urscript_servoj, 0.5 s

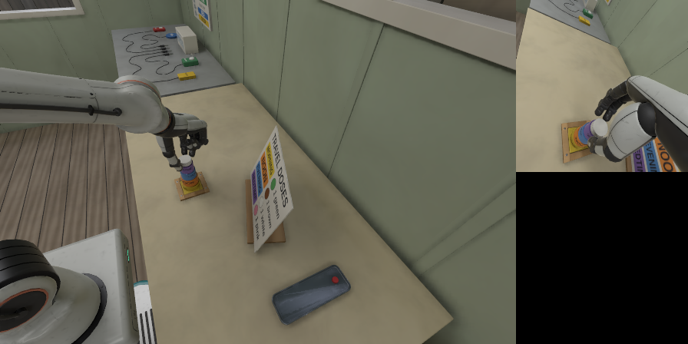R joints -27 -16 134 20 36 -56, 408 265 133, 0 -1 -100, 61 79 0, 45, tips 22 33 177, 34 100 178, 9 99 178, -14 57 94, -31 56 85. Torso joints 473. Base. Camera 368 -295 625, 32 61 -72, 90 -44 4
servoj([-0.4797, -0.2852, 2.3473, 0.3517, 0.6241, -0.9711])
rq_move(170)
set_thumb([0.022, 0.033, 0.177])
set_index([0.034, 0.100, 0.178])
set_middle([0.009, 0.099, 0.178])
set_ring([-0.014, 0.057, 0.094])
set_little([-0.031, 0.056, 0.085])
set_torso([0.473])
set_base([0.000, 0.000, 0.0000])

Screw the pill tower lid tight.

servoj([-0.3581, -0.1476, 2.2247, 0.4984, 0.9763, -1.7203])
rq_move(190)
set_thumb([0.022, 0.038, 0.177])
set_index([0.034, 0.095, 0.178])
set_middle([0.009, 0.094, 0.178])
set_little([-0.030, 0.055, 0.084])
set_base([0.000, 0.000, 0.0003])
